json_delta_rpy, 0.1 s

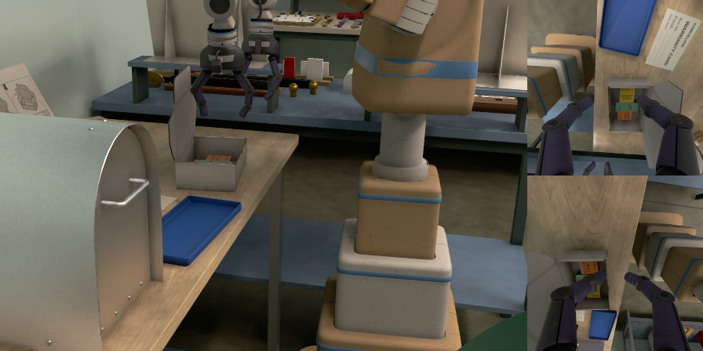R 358 -128 175, 0 14 -99, -100 0 0, 28, tips 0 -23 146, 0 22 147. L 387 150 201, 1 -13 -99, 99 11 0, 65, tips 0 41 146, 0 -41 147. Base. Camera 70 1610 580, 15 -93 -33, -99 -16 2

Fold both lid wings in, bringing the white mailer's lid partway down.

{"right": {"position": {"x": 0.2, "y": -0.3, "z": -0.1}}, "left": {"position": {"x": -0.2, "y": -0.4, "z": -0.1}, "grip": 0.51}}
